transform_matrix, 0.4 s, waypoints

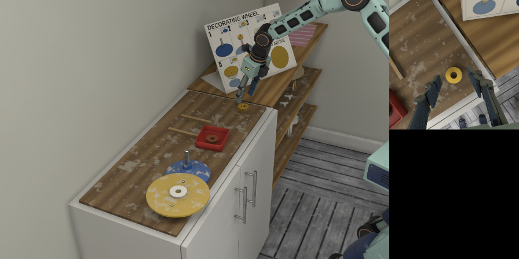R 695 -4 91, 30 0 -95, 0 -100 0, 62. Camera -348 1213 1018, 61 -55 -56, -69 -72 -4
matrix: 0.953 0.004 0.302 0.695 0.004 -1.000 0.000 -0.004 0.302 0.001 -0.953 0.091; gripper: 0.062

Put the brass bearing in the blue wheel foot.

matrix: 0.953 -0.005 0.302 0.697 -0.004 -1.000 -0.003 -0.001 0.302 0.001 -0.953 0.068; gripper: 0.059
